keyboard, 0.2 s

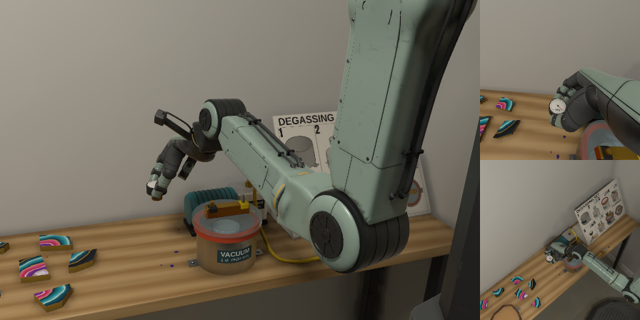R -161 417 924, -49 87 -1, -8 -3 100, 35, tips 19 28 149, 31 82 150, 9 82 150, -13 51 67. Camera 578, 1 36 93, 100 -3 0

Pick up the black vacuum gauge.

> d41 r21 s13 x15 thumb 1 1 -1
